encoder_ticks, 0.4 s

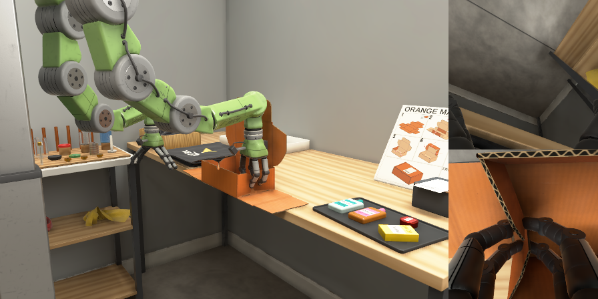R joints -13 14 31 51 142 115 66, 564 -83 853, 4 1 -100, 2 100 1, 0, tips 18 -7 146, 18 5 141, -18 6 145, -18 -6 145. L joints 31 -7 36 70 43 -122 -52, 415 401 823, 0 -1 -100, -46 89 -1, 126, tips 19 101 127, 18 -102 129, -18 -98 133, -18 100 130. Torso joints 777. Base. Camera -162 -1004 1211, 54 82 -21, 83 -55 -1
1898,2209,2397,2631,3658,3362,2799,0,18,-7,146,18,5,141,-18,6,145,-18,-6,145,2405,1965,2455,2839,2534,656,1457,126,19,101,127,18,-102,129,-18,-98,133,-18,100,130,777,0,0,2048

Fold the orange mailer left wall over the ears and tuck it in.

1898,2233,2361,2602,3681,3330,2817,0,18,20,129,18,-19,127,-18,-30,120,-18,31,120,2403,2019,2364,2773,2500,815,1389,126,18,101,128,18,-102,129,-18,-103,128,-18,103,127,775,0,0,2048
